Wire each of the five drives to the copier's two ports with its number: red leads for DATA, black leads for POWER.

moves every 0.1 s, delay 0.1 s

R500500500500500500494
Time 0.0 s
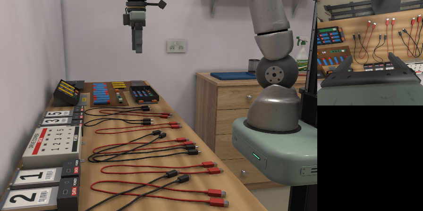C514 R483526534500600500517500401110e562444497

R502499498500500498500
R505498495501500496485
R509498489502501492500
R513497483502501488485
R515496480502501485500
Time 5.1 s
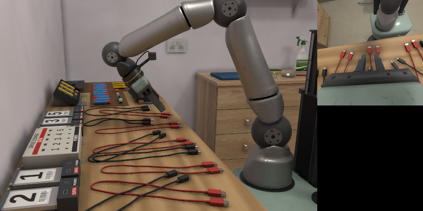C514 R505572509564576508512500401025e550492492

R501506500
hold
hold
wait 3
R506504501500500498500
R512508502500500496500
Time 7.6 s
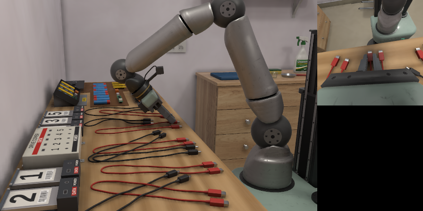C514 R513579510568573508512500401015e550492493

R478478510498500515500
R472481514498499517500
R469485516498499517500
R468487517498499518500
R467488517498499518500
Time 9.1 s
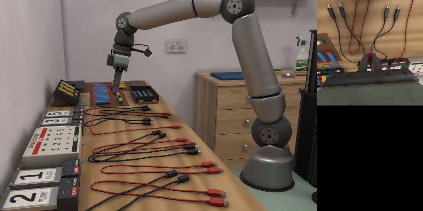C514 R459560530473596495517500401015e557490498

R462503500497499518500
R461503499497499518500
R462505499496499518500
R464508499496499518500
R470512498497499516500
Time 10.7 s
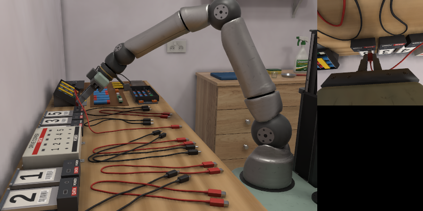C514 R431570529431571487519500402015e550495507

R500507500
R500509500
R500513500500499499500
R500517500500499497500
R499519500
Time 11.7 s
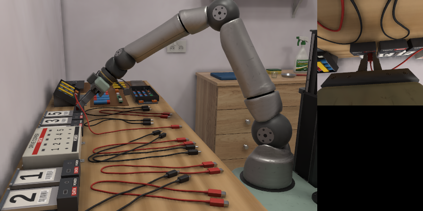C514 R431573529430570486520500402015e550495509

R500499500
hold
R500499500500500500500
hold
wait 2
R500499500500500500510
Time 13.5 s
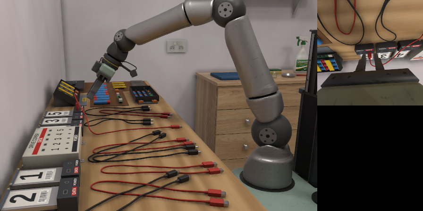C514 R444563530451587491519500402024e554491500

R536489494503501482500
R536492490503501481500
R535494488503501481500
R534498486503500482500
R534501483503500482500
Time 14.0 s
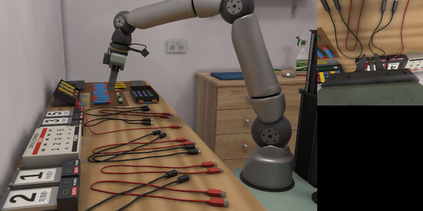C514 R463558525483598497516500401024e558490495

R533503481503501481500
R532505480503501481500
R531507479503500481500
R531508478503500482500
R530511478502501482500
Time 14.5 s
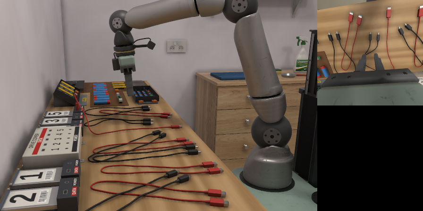C514 R481560514517599503515500401024e558489492

R530511479502501482500
R530513481502501481500
R531513482503501481500
R529516485502500482500
R527517489502500484500
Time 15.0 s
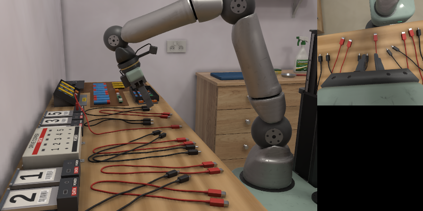C514 R496567505547588507513500401024e555490490

R521514493502501488500
R514509495501501492500
R507505498500500495500
R503502499
hold
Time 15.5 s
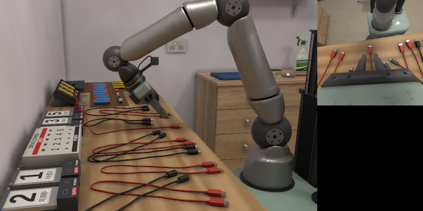C514 R506573501564577508513500401024e552491489

hold
hold
R505504501500501498500
R511509502501501496500
R514512502501501495500
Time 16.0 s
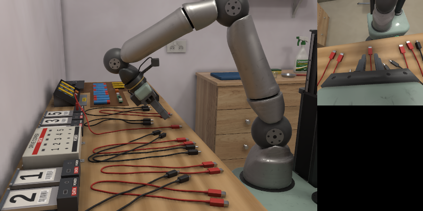C514 R509575501566575508512500401024e551491489

R514512501501501495500
R512512501500501496500
R508512501
R504509501
R502505500
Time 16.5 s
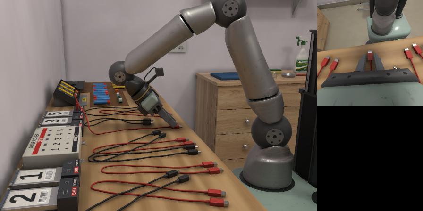C514 R514581502570571508511500401024e550492490

hold
R500501500
R500500500500500500476
R500500500
hold
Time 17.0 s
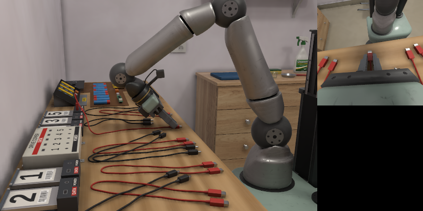C514 R515582501570571508511500401015e550492490

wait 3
R498492500500500502500
R496483499500500506500
R487476493499500511500
R477474486498499515500
R470476481498499517500
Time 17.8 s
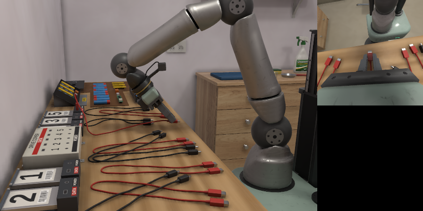C514 R510574499561579507511500401015e557489488

R467479479498499518500
R465481478497499518500
R465481478497499518500
R464483479498499518500
R464484480497499519500
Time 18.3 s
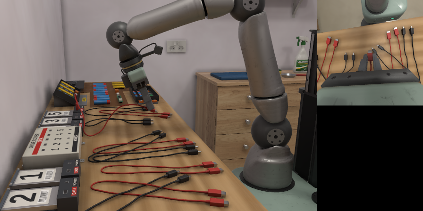C514 R492562488531595504513500401015e562488486

R463486482497499519500
R463488482497499518500
R461491482497499518500
R460492484497499518500
R459494486497499518500
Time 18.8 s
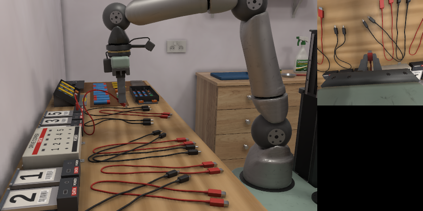C514 R473556479500600500515500401015e562488485

R458496487497499518500
R458498488497499519500
R457500488497499519500
R458501489497499518500
R458503489497499518500
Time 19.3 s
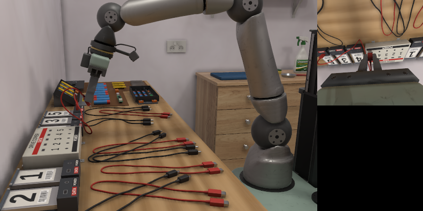C514 R450554471467594494517500401015e559489484

R461507490496499518500
R464512491496499518500
R474520495497500516500e492502505
R484525497498500514500
R492522499498499510500
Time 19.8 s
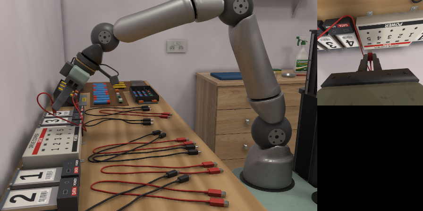C514 R430559466439578488518500402015e553491485

R496516499499499506500
R499509501
R500505500500500501500
hold
hold
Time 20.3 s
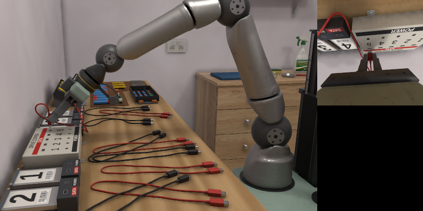C514 R427566466430570486519500402015e551491486

hold
R500501500
R500503500
R500506500
R500507500
R500510500
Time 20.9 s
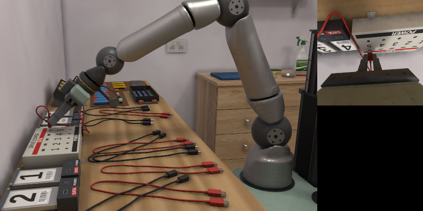C514 R427568466430570486519500402015e550491486

R500512500500500499500
R500515500500500498500
R499519500500500496500
R499516500
R500515500
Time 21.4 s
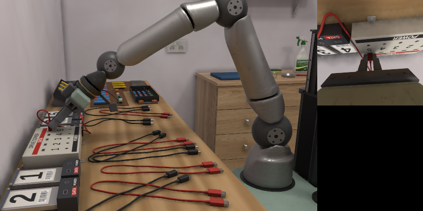C514 R427570466430570486519500402015e549492486

R500510500500500497500
R500505500500500498500
R500501500
R500499500
R500498500
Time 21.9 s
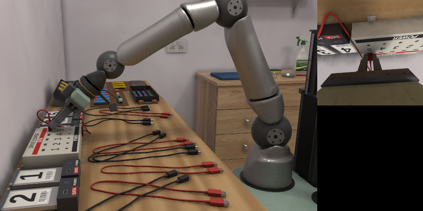C514 R427570466431571486519500402015e550492486

hold
hold
R501498500500500501510
R501498500500500501509
hold
hold
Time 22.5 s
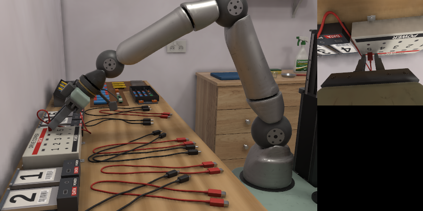C514 R427570466430570486519500402024e550492486

R502496500500500498500
R505488501501500495500
R512477503502500491500
R521466504503501487500
R531465509503501484500
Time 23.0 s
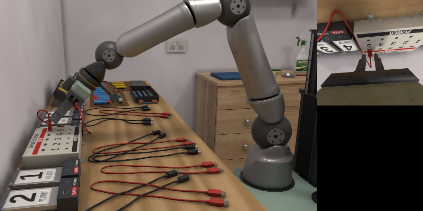C514 R431562466438577488519500402024e555490485

R538473515503500482500
R540484525504500481500
R538492535504500481500
R533499542503500481500
R528504547503500481500
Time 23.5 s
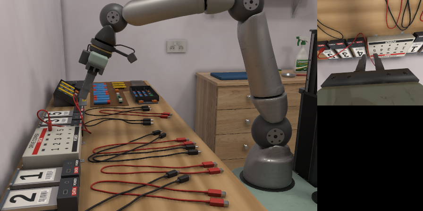C514 R451551479467594494519500402024e561488487

R524507548504500481500
R521509550504500481500
R518510552504500482500
R515511552503501482500
R513511551503501482500
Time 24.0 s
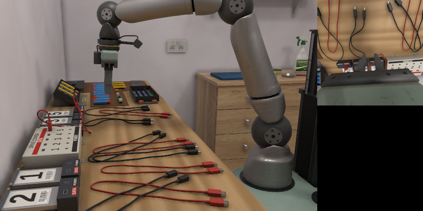C514 R463555506500600500519500402024e551492493

R512513552504500482500
R512513552504500482500
R512513551504500482500
R512514551504500482500
R513515550504500483500
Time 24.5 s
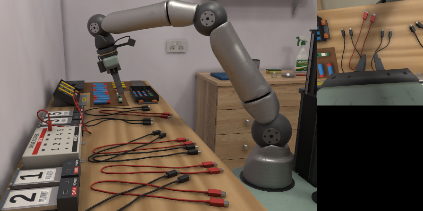C514 R470562535534594506518500402024e534502503

R515517548503500483500
R518519543503500483500
R516518535503500486500
R512514524502500490500
R508508514502500494500
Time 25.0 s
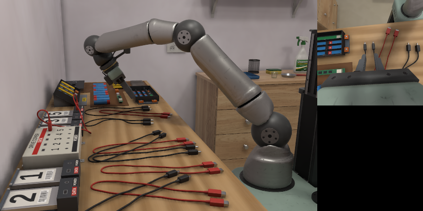C514 R479571557560579510517499402024e523514512

R504504506
R501502502
hold
R500500500
hold
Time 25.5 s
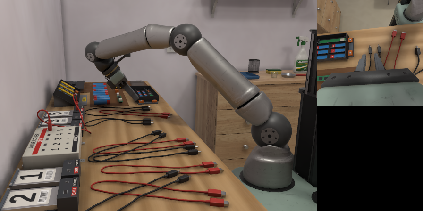C514 R480573560563577511517500402024e523514513

R500500500500500499500
hold
R500500500500500500500
R503501500500500499500
R508505501500500497500
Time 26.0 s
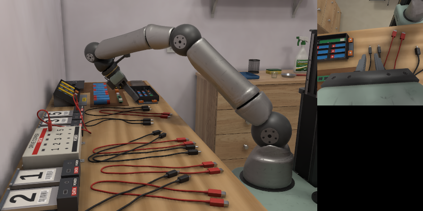C514 R481573560563576511518500402024e523514513

R512509502501500496500
R515512502501500495500
R513513501501500495500
R509512501
R505510501
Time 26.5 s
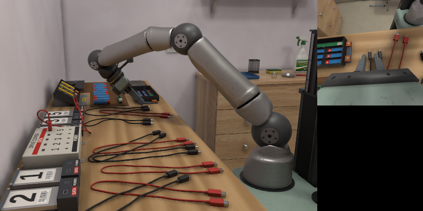C514 R487579561569571512517500402024e523514512

R503507501
R502504500
hold
hold
R499500500500500500476
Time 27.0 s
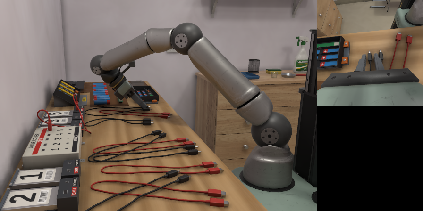C514 R488581561569571512517500402024e523514512

hold
hold
R500500500
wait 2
R499493500499500503500
R497485499499500507500
